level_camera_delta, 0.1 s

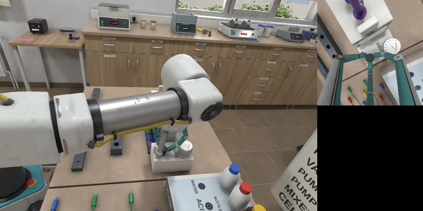R 59 443 415, -3 98 22, 61 19 -77, 22, tips 0 -18 199, 15 8 198, -15 9 199. Base. Camera 526, 6 55 83, 100 -10 0

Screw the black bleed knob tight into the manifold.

R500499500498559513486t500517494i479489492m522486490 B500500500
